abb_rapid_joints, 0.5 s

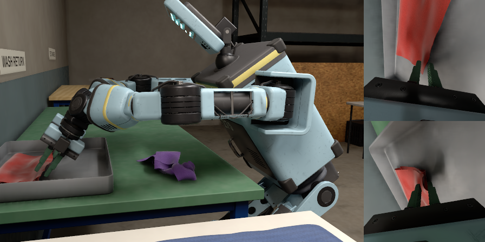R joints 126 9 -97 63 64 -65 -28, 743 -45 33, 58 0 -81, -81 0 -58, 18. L joints 128 26 -99 75 -115 62 -31, 741 160 34, 59 1 -81, -81 -2 -59, 18. Torso joints 287. Base. Camera 589 1189 339, -23 -96 -17, -97 23 1
T_ROB_R: MoveAbsJ [126.5,9.1,-97.5,63.3,63.7,-64.9,-28.0], vmax, fine, tool0;
T_ROB_R: g_MoveTo 17.6;
T_ROB_L: MoveAbsJ [127.9,25.8,-99.0,75.2,-115.4,61.9,-30.7], vmax, fine, tool0;
T_ROB_L: g_MoveTo 18.3;
Set_torso [286.6];
Set_base [0.0,0.0,0.0];

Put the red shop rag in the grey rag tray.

T_ROB_R: MoveAbsJ [128.4,11.2,-96.9,69.3,65.5,-68.5,-25.8], vmax, fine, tool0;
T_ROB_R: g_MoveTo 20.6;
T_ROB_L: MoveAbsJ [129.8,28.0,-98.3,80.6,-113.6,65.7,-29.3], vmax, fine, tool0;
